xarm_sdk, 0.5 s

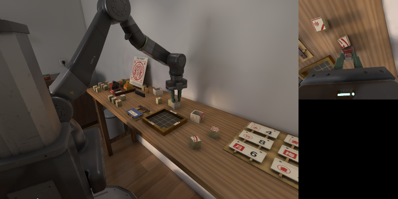R 160 -574 53, 1 0 -100, -8 -100 0, 28. Base. Camera -484 -179 396, 86 -31 -41, -36 -93 -6
arm.set_servo_cartesian([160.4, -573.5, 52.6, 179.8, -0.3, -4.7])
arm.set_gripper_position(214)
base.move(0.0, 0.0, 0.0)

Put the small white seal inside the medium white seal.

arm.set_servo_cartesian([159.6, -572.8, 52.6, 180.4, 0.2, -5.2])
arm.set_gripper_position(341)
base.move(0.1, 0.1, 0.0)
